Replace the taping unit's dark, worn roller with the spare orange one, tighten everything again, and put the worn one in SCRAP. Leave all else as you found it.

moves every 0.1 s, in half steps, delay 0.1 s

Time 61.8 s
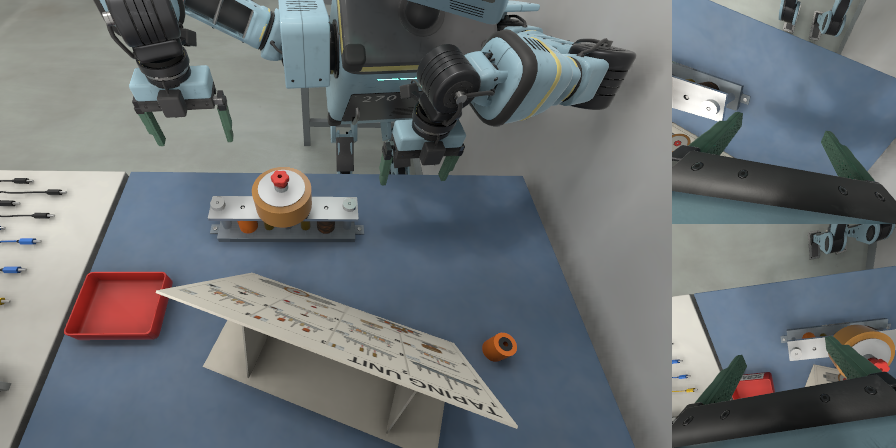C557 R441609367500600499599500513110e412569438 L542624361500600500599500513110e614582387

hold
R500494500 L500494500e500510496
R501480502e495492498 L500480500e494520489
R501464502e494482497 L500464500e492516489
R498452501e497468499 L500452500497500499500e487506493
R500448500498500501500e500462500 L500448500e485496497
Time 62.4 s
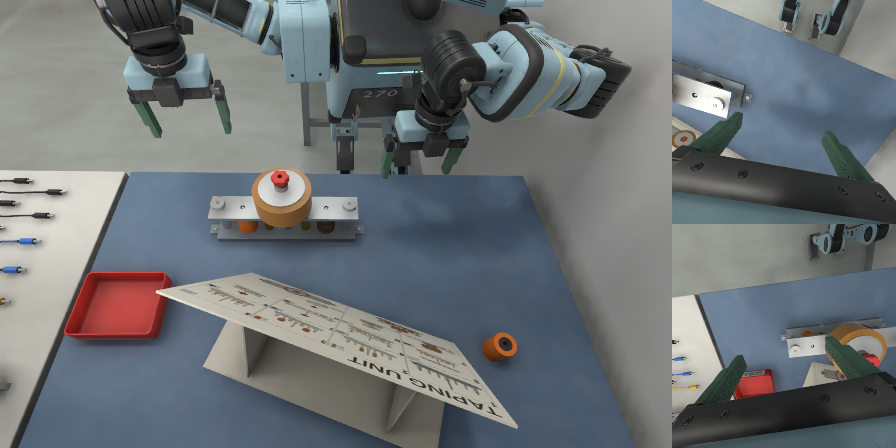C557 R441602367500600499599500513110e412566437 L542618361500600500599500513110e613585385

R500456500e500462500 L500456500500500500500e487490498
R500462500e500462500 L500462500e488488499
R499462498e500462500 L500462500e487490500
R499466498e499464498 L500468500e487494500
R502480499502500499500e496470497 L500482500e489496501
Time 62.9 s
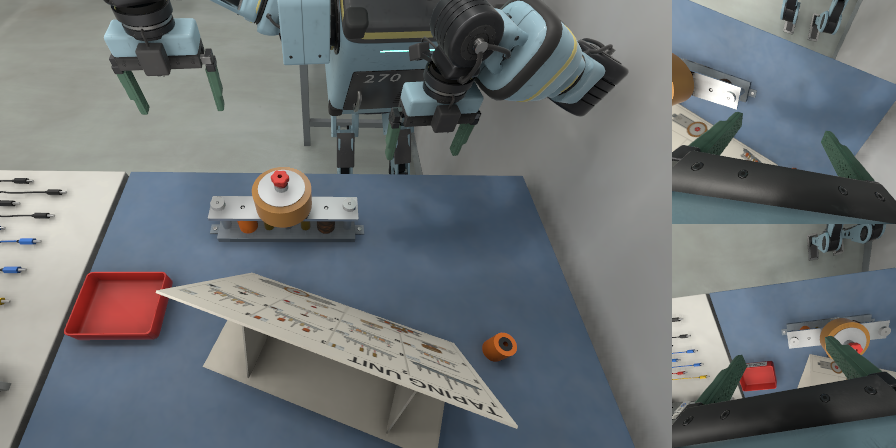C557 R441590367500600499599500513110e412555437 L542606361500600499599500513110e609582385

R502496499 L499498498502500499500
hold
hold
hold
R500498500
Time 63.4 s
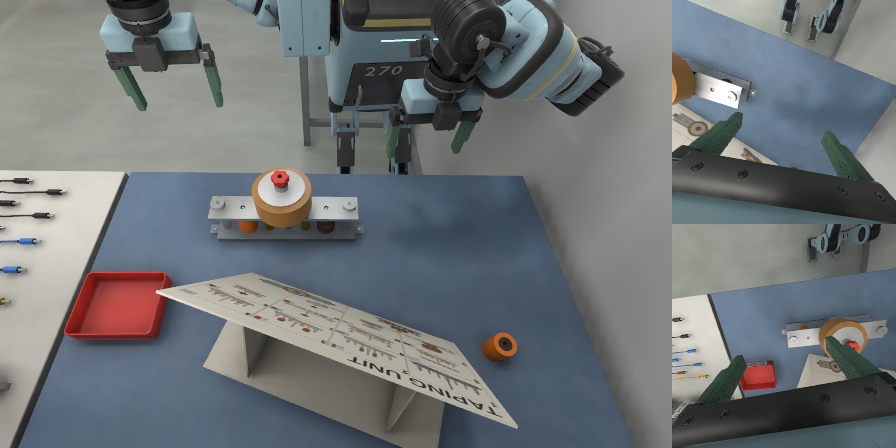C557 R441589367500600500599500513110e411552436 L542605361500600500599500513110e608582385

hold
R498500501
R496500502499504498500
R494502506499506498500
R492504506501506497500
R490506507500508496500
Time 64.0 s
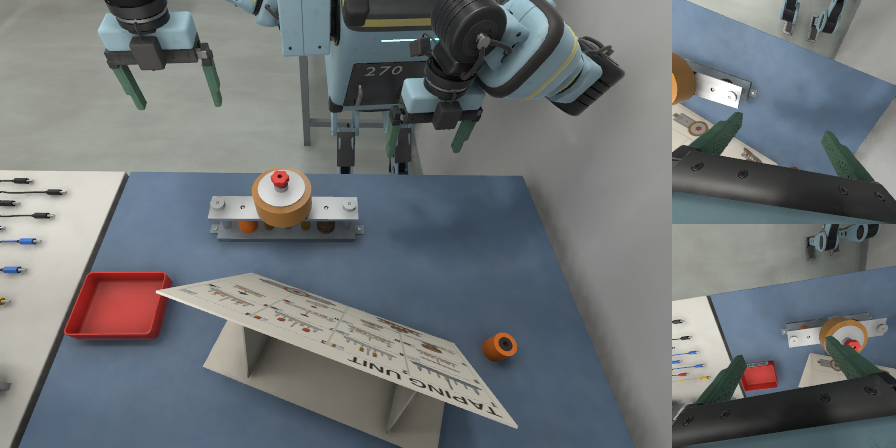C557 R440589368501600499599499511110e411553437 L542605361500600500599500513110e608582385

R489508508499512494500e490514515
R490510510501514493500
R491512512501514493500
R489516513501516493500
R489516513502516490500e485528515
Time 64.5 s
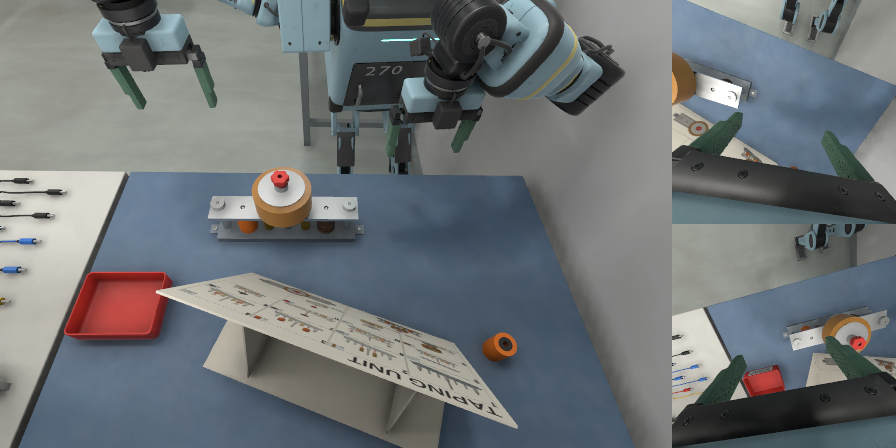C557 R437592370507600499600493500110e407558440 L542605361500600500599500513110e608582385

R493518513502516490500
R497522511502518490500
R500524509502518487500
R504524507504516486500e487542505
R508524507505516488500e489542497
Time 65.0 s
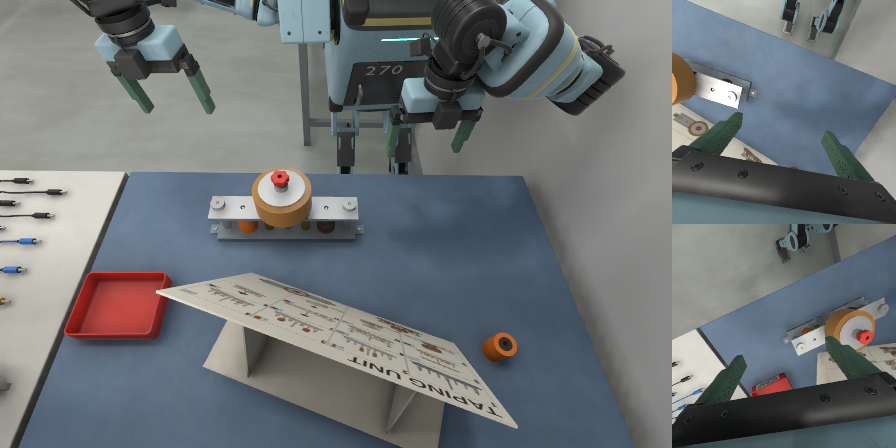C557 R436597373517599498597483483110e403567444 L542605361500600500599500513110e608582385

R514526504505516488500e490544494
R522524502505514488500e491546491
R527524499507512487500e492546486
R530522497507510487500e496542480
R536520494508508489500e497540474
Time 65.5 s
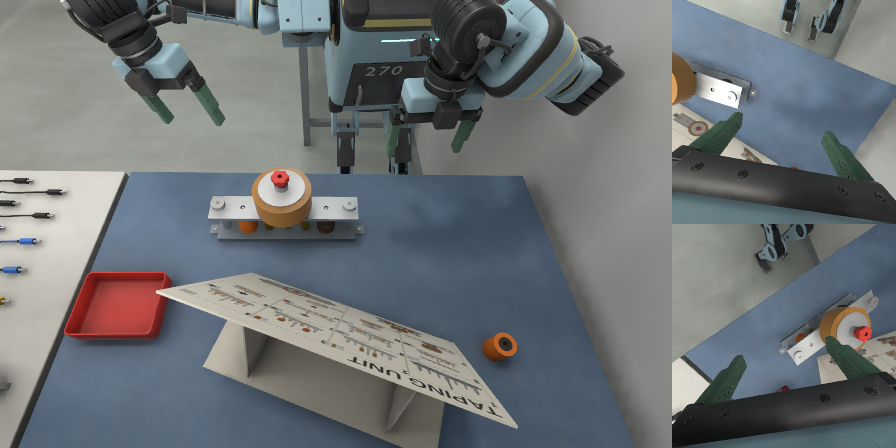C557 R440604374529596500591473468110e401580442 L542605361500600500599500513110e608582385

R542518493507508492500e499538469
R546514493508508494500e502534465
R548510492507506496500e506532460
R550506491507502496500e509524457 Le499500498
R553502492506502499500e510516456 Le499502498
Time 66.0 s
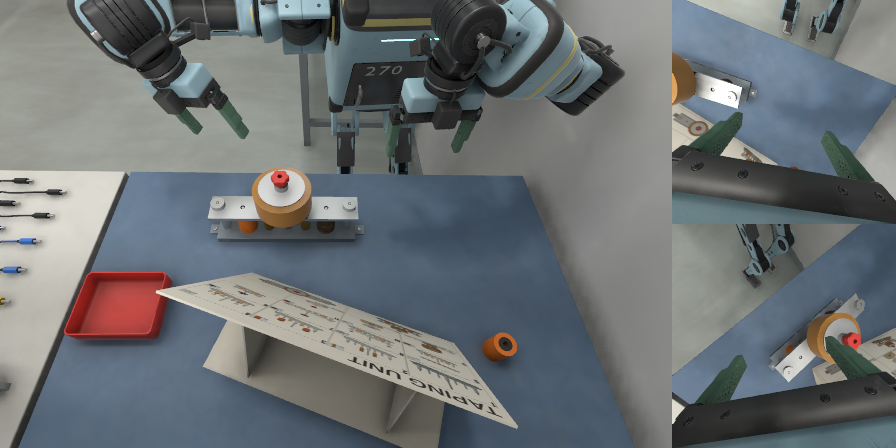C557 R452609372536593504586469460110e401590433 L542605361500600500599500513110e608582385

R553498492505502502500e512508455 Le499502498
R552496495505502504500e513504452
R551492498503502505500e515498456
R546490498504502507500e518490454
R545488499503502510500e518484458 Le500500500
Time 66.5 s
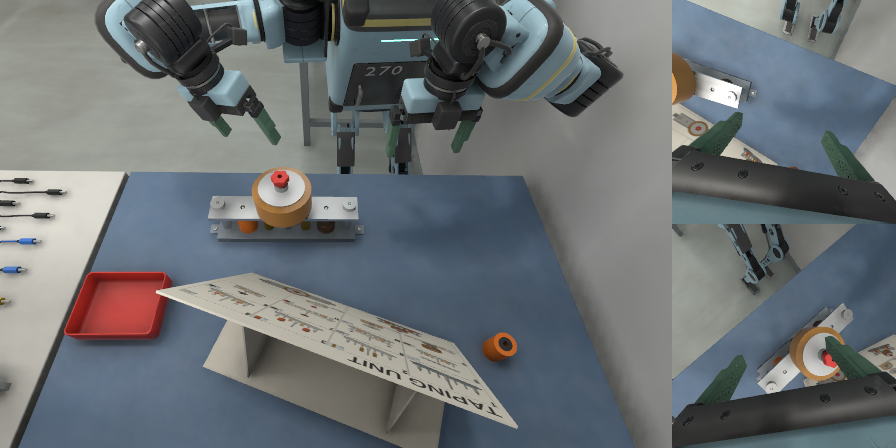C557 R466608371534594508586473456110e405592420 L542605361500600500599500513110e608583385

R543488500501502511500e518480461
R538488502499502512500e520476465 Le500502500
R533488503498502513500e520472469 Le500504500
R529488503499502514500e522470473
R527488504499504514500e519468476 Le505494502
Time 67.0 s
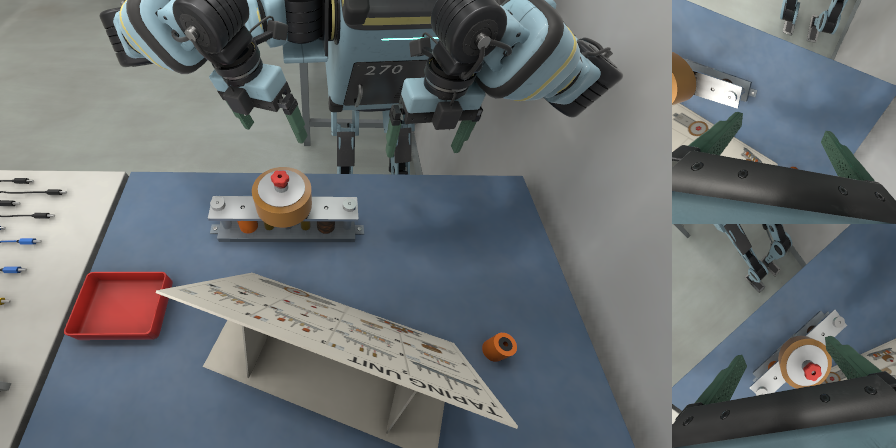C557 R477605371524597508587483454110e410586410 L542605361500600500599500513110e608583385

R522488504496506514500e520470478
R518486504496506514500e515468485
R515488503496504514500e516466487
R513490502495504512500e515470490 L500500500
R511492503496506509500e512474493
